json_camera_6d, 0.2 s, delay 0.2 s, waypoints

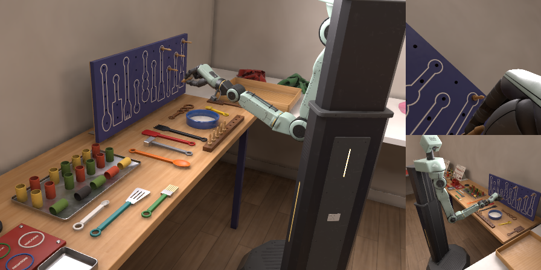R -71 -270 1839, -75 13 64, -30 -94 -17, 0, tips 19 44 148, 22 66 150, 8 54 76, -13 51 68. Base. Camera 744, 5 -91 -42
{"arm": {"position": [-0.071, -0.270, 1.839], "rotation": [-0.583, 0.319, -0.747, -0.300, -0.939, -0.167], "gripper": 0.000, "thumb": [0.019, 0.044, 0.148], "index": [0.022, 0.066, 0.150], "middle": [0.008, 0.054, 0.076], "ring": [-0.013, 0.051, 0.068]}, "base": [0.000, 0.000, 0.000]}

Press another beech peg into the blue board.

{"arm": {"position": [-0.134, -0.312, 1.834], "rotation": [-0.491, 0.320, -0.811, -0.023, -0.935, -0.355], "gripper": 0.000, "thumb": [0.021, 0.056, 0.144], "index": [0.024, 0.052, 0.145], "middle": [0.008, 0.055, 0.076], "ring": [-0.013, 0.051, 0.067]}, "base": [0.000, 0.000, -0.001]}
